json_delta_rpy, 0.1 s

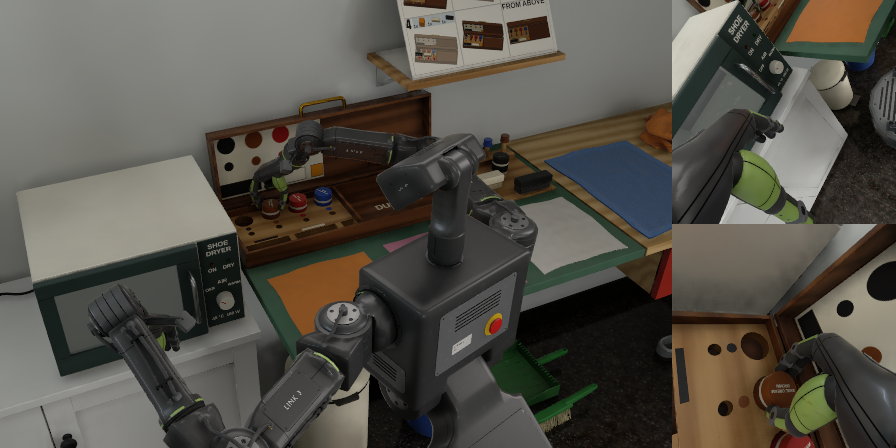R 629 -29 60, -1 0 -100, 85 52 -1, 37, tips 14 21 124, 24 72 125, 6 73 126, -10 43 56, -22 42 51. L 236 473 122, -7 6 -100, -70 71 9, 96, tips 15 12 123, 21 -106 124, 4 -106 125, -13 -107 122, -28 -104 102. Base. Camera -673 814 1056, 64 -52 -57, -63 -78 0

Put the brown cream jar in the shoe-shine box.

{"right": {"grip": 0.42, "thumb": {"thumb_x": 0.0, "thumb_y": -3.4, "thumb_z": 0.1}, "index": {"index_x": 0.0, "index_y": 3.2, "index_z": 0.0}, "middle": {"middle_x": 0.0, "middle_y": 2.7, "middle_z": 0.0}}}
